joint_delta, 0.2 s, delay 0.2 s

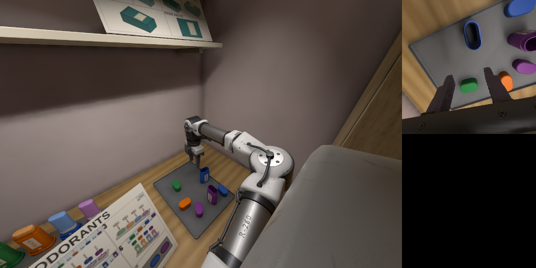R joints 86 106 -98 85 -73 83 95, 657 -397 164, 1 0 -100, -99 14 -1, 50. Torso joints 688. Base. Head -42 31. Camera 237 -61 654, 64 -58 -51, -67 -74 0

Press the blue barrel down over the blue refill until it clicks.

R523467472458475480433500 B500500500
